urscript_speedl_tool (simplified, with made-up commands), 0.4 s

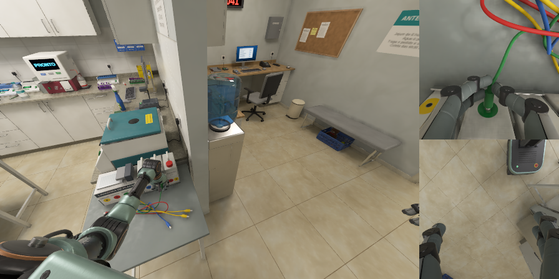R 559 353 118, 0 100 0, -97 0 26, 126, tips 0 -75 146, 12 74 147, -12 74 147. L -292 782 464, -3 100 8, -93 0 -36, 1, tips 0 11 144, 12 -3 146, -12 -11 146. Base. Head 15 40. Camera 1655, 0 64 77, 100 0 0

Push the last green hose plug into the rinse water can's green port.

right: speedl(in_tool([0.000, -0.001, 0.001, 0.00, 0.00, 0.00]), a=5)
right: rq_move(0)
right: set_thumb([0.000, 0.000, 0.000])
right: set_index([0.000, 0.000, 0.000])
right: set_middle([0.000, 0.000, 0.000])
left: speedl(in_tool([-0.019, -0.001, -0.007, 0.00, 0.19, 0.00]), a=5)
left: rq_move(255)
left: set_thumb([0.000, 0.000, 0.000])
left: set_index([0.000, 0.000, 0.000])
left: set_middle([0.000, 0.000, 0.000])
set_base([0.000, 0.000, 0.000])
set_head([0.00, 0.00])
